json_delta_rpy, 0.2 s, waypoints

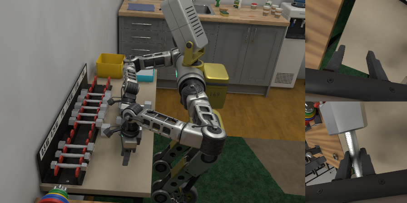R 348 235 110, 13 69 -71, 0 -72 -70, 19. L 315 422 131, 13 3 -99, 21 -98 0, 46. Base. Camera 223 1333 942, 0 -86 -52, -100 -3 5

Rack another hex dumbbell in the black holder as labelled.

{"right": {"position": {"x": 43.2, "y": -108.8, "z": 30.0}, "rotation": {"roll": 0.8, "pitch": -0.4, "yaw": 0.3}, "grip": 0.00}, "left": {"position": {"x": 3.2, "y": -110.0, "z": -10.0}, "rotation": {"roll": 0.1, "pitch": 0.0, "yaw": 0.0}}}
